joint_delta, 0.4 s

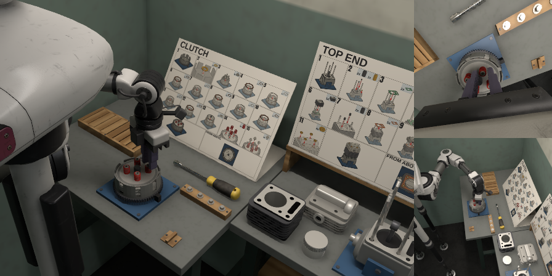R joints -63 88 89 137 -89 -92 -50, 566 -33 903, 0 1 -100, -41 -91 -1, 21. Torso joints 648. Base. Camera -182 -522 1643, 74 33 -59, 45 -89 6

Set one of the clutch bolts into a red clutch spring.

R576515481463473501186497 T498 B500500500
